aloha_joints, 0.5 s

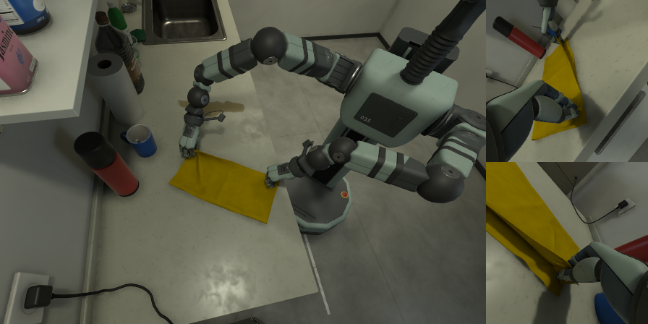R joints 127 28 -45 81 -58 -4 -33, 528 -484 20, 13 3 -99, 95 27 13, 0, tips 12 33 106, 15 42 105, 3 40 106, -11 39 102. L joints 101 -6 82 86 51 13 -53, 446 -199 19, 2 -2 -100, -58 81 -3, 0, tips 12 -31 106, 17 -42 105, 3 -40 106, -11 -39 102. Torso joints 695. Camera 822 -136 755, -44 -22 -87, -55 83 7
[1.764, -0.111, 1.435, 1.497, 0.893, 0.224, -0.919, 0.00, 0.012, -0.031, 0.106, 0.017, -0.042, 0.105, 0.003, -0.040, 0.106, -0.011, -0.039, 0.102, 2.219, 0.496, -0.793, 1.406, -1.014, -0.077, -0.571, 0.00, 0.012, 0.033, 0.106, 0.015, 0.042, 0.105, 0.003, 0.040, 0.106, -0.011, 0.039, 0.102, 0.695]

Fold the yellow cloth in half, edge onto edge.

[1.770, -0.092, 1.438, 1.534, 0.900, 0.233, -0.903, 0.38, 0.013, -0.017, 0.104, 0.018, -0.061, 0.105, 0.003, -0.060, 0.105, -0.010, -0.061, 0.102, 2.234, 0.480, -0.818, 1.428, -1.009, -0.100, -0.563, 0.50, 0.012, 0.013, 0.104, 0.018, 0.066, 0.105, 0.003, 0.066, 0.105, -0.010, 0.066, 0.102, 0.695]
